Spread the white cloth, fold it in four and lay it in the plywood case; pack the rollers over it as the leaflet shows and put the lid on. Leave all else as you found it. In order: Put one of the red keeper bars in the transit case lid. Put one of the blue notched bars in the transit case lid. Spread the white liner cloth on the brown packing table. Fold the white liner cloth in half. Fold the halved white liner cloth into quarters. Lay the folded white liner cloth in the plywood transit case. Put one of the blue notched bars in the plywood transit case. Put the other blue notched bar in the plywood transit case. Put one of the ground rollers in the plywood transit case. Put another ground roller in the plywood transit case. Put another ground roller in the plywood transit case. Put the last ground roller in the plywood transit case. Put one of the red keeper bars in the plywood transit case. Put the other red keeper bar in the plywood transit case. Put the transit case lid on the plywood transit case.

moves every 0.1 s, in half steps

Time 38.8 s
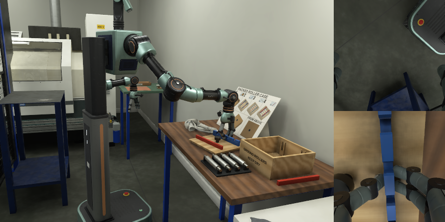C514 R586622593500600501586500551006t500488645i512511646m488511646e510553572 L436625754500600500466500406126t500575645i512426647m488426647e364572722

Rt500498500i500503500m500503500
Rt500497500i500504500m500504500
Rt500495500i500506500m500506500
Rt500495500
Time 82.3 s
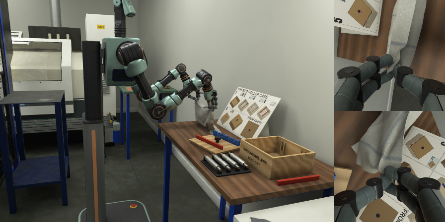C514 R571589630538579547538440570000t500495644i512501646m488499645e483584585 L552589692553583484418544463000t500507646i512496648m488499647e457582679

R439560480527500486500 L438560483487502477500
R436560477521500488500 L435560480491502476500
R432558478515498488500 L432558478495500474500
R430554479509498490500 L430556479498498473500
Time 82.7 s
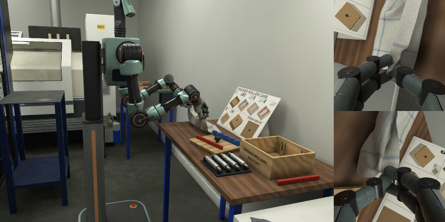C514 R558602626545567559531426560000t500495644i512501646m488499645e461591571 L540602688566572478427556461000t500507646i512496648m488498647e431591677

R430552477505500492500 L428552478501496474500
R432548478504500492500 L430550477503496473500m500506497
R431550477502500493500 L430552477503498473500
R430550477502498495500 L428552478503498473500i500508496
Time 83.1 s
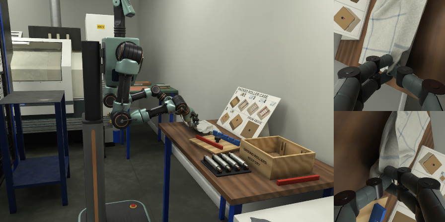C514 R544613622549563561526423558000t500495644i512501646m488499645e440590564 L525613683579558480440569460000t500507646i512496648m488498647e403589670

R428546478502498495500 L428546480502498478500
R428542478500500496500 L428542478503498484500
R430534479 L430534479
R442524481499500498500 L440524482501500497500
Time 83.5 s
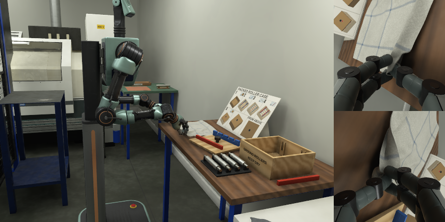C514 R529621617550561561524422558000t500495644i512501646m488499645e423584560 L510622679586548482449576460000t500507646i512496648m488498647e385582665

R463516488 L463516488
hold
R501500502498500501500
R503500501 L503500501500500500500
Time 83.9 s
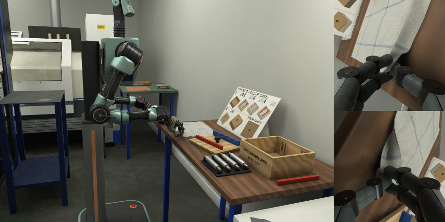C514 R524624616550561561524422558000t500495644i512501646m488499645e419582559 L505624677586548482449577461000t500507646i512496648m488498647e381579663

hold
hold
hold
Rt500510495i500491495m500495497 Lt500493497i500507497m500505498
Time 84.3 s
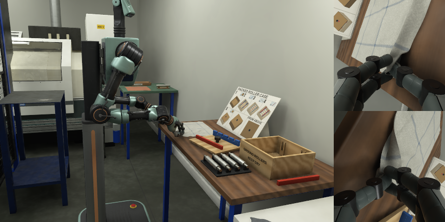C514 R524624616550561561524422558000t500495644i512501646m488499645e419582559 L505624677586548482449577461000t500507646i512496648m488498647e381579663

Rt500503498i500499498m500503500 Lt500499498i500500498m500498499
Rt500492500i500511500m500514501 L500498500t500508499i500490499m500488500
Rt500485501i500517500m500519501 Lt500513499i500485499m500483499
Rt500484502i500518501m500516502 Lt500512500i500486500m500485500
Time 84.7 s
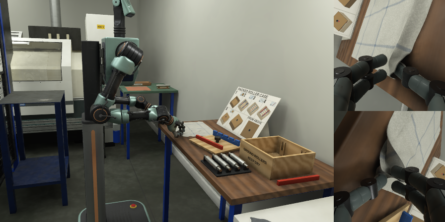C514 R524624616550561561524422558011t500485645i512513646m488513646e419582559 L505624677586548482449577461012t500516645i512486646m488487646e381579663

Ri500511500 Lm500491500
Rt500497500i500504500 Lt500502500i500497500
Lm500499500
Rm500501500
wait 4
R498498501 L500498500
